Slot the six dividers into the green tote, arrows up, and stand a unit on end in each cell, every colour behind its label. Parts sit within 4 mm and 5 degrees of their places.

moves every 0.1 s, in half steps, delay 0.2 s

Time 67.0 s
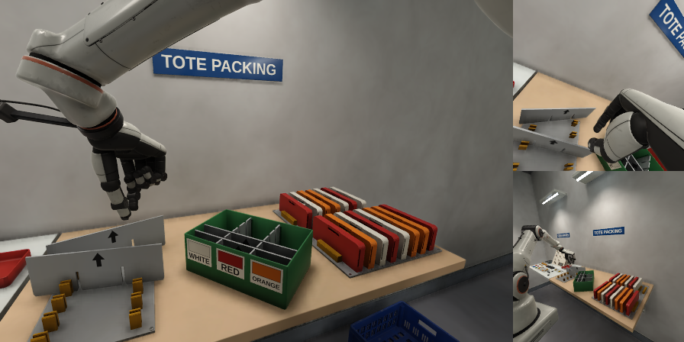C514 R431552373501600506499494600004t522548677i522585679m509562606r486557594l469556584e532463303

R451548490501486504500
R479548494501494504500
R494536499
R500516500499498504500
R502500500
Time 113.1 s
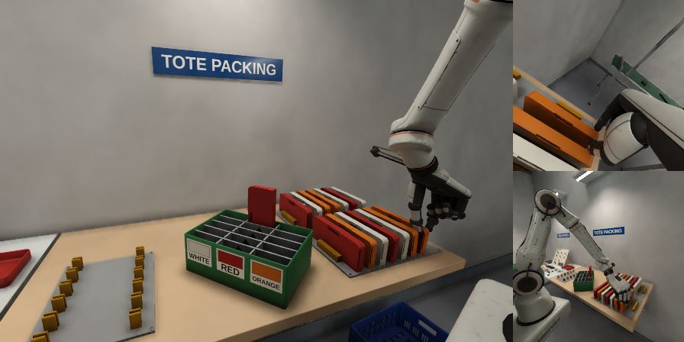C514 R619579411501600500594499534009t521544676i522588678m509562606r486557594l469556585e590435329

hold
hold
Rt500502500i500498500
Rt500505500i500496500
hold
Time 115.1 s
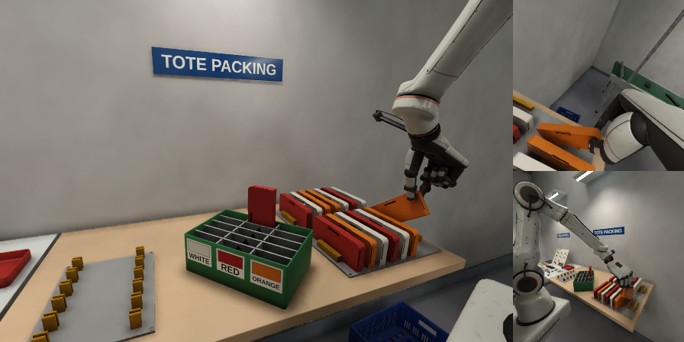C514 R615555422495598517594499533005t522547676i522585678m509563592r486560582l469558574e590431314

R478472559510500504500
R485458538508500503500
R493440519
R497436508
R497448504
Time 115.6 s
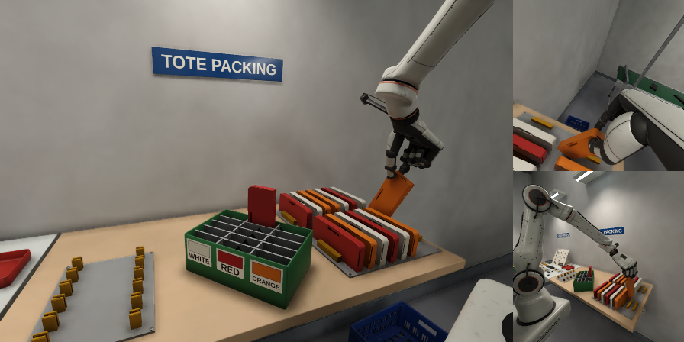C514 R609545439493597524594499533006t522547676i522585678m509563592r486560582l469558574e589432319

R500470502
hold
hold
hold
R496472497t500508498i501492498m500500501
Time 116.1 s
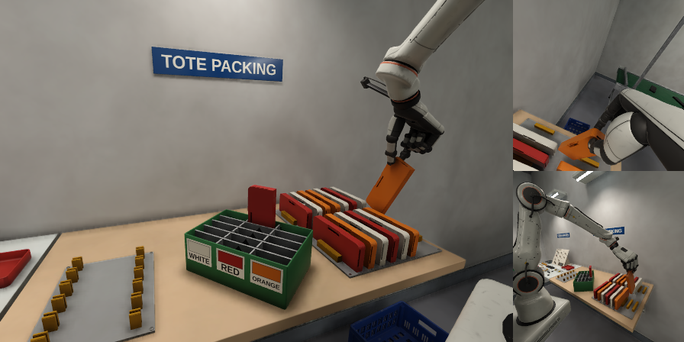C514 R609536440492597525594499533005t522547676i522585678m509563592r486560582l469558574e589431315

R491442494500498500500t501516495i502485495l501500501
R479416490498494498500t502525492i504476491l501500500
R466410484494492497500i504476491m500501498r499500498l501500499
R449412477495490495500t503524492m500501497r499501498l500501498
R436420471493486493500i504476491r499501498
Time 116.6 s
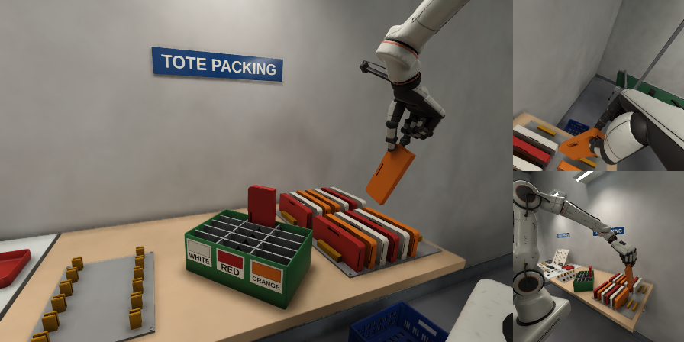C514 R606525439493597524594499535004t521548676i522584678m509563593r486560582l469558575e589430310

R426432467491484492500
R420440466489482492500
R415450465489480492500
R413456463489480492500
R409460460489480494500
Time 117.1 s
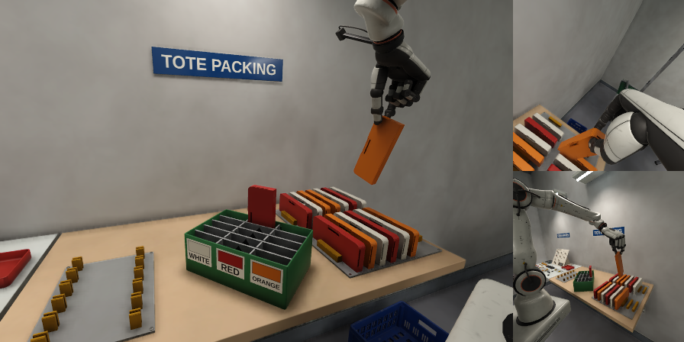C514 R589505431497598517588495547004t521549676i522584678m510564590r485561580l469559573e589429301

R407464460487480494500
R407470460487480492500
R405474462487478492500
R405476460487478492500
R405480460487480492500
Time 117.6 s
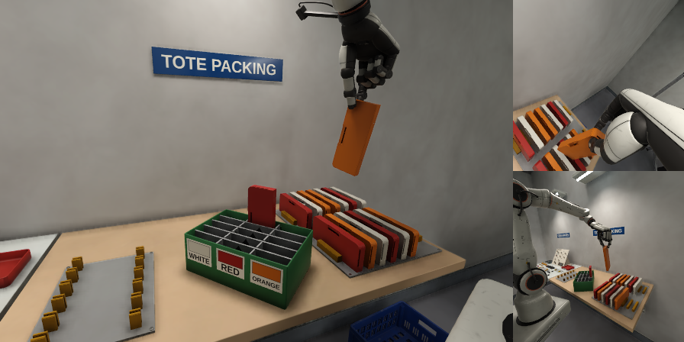C514 R562493419504600507576493564004t521549676i522584678m510564590r485561580l469559573e588429299

R402484457487478492500
R403488459487478492500
R404494457487478492500
R405504460487480492500
R418518466489482494500
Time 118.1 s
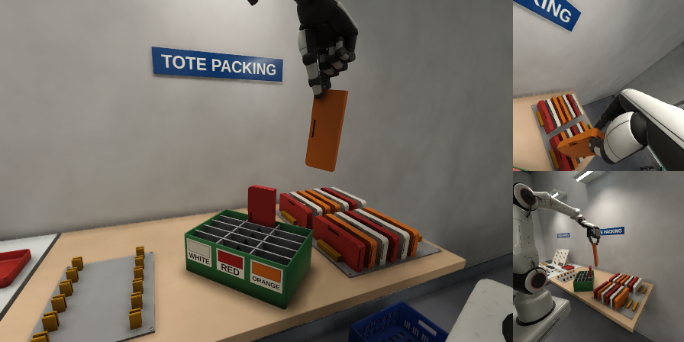C514 R539489408512599499563493578004t521549676i522584678m510564590r485561580l469559573e583429304

R438532473492486497500
R465538482496492499500
R487538492498496500500
R498524498
R500508500
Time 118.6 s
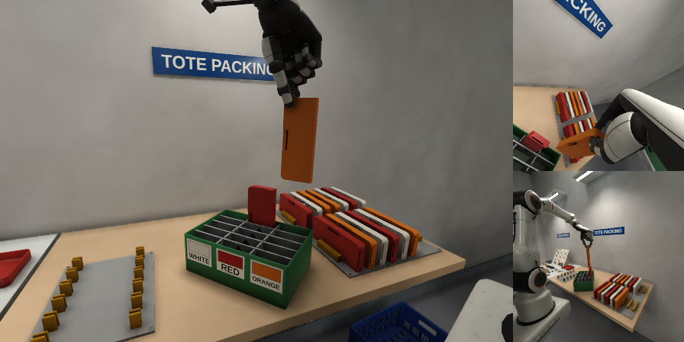C514 R519495399519598494550496586004t521549676i522584678m510564590r485561580l469559573e575431308

hold
hold
hold
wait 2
R504498499498500500500
R506498499
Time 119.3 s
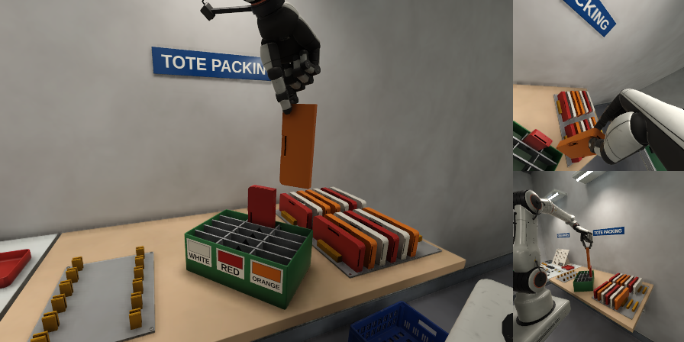C514 R519498399519598493550496587004t521549676i522584678m510564590r485561580l469559573e575431308

hold
R502498498
hold
R502500498
R502512498
R502526498
R502534498502502502500
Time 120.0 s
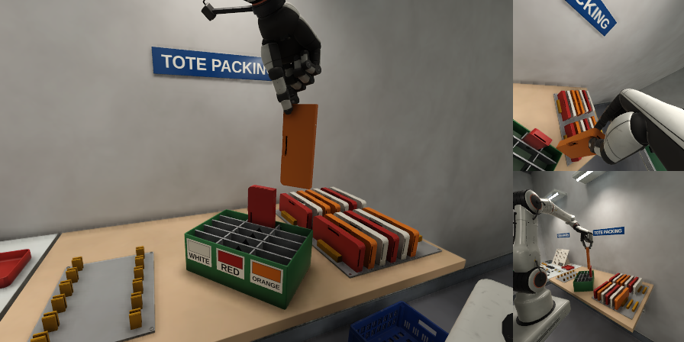C514 R519498399519598492550497587004t521549676i522584678m510564590r485561580l469559573e575431308

R504538499
R504548499
R502560498
R502568498
R502566498
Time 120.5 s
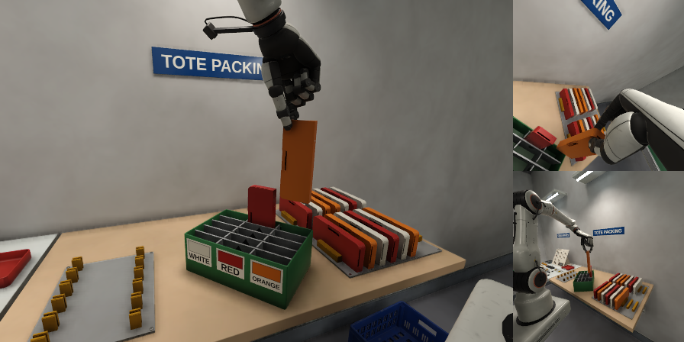C514 R520509399519598493551497586004t521549676i522584678m510564590r485561580l469559573e575431308

R502550498
R502536498
R502528498
R502524498
R502520500
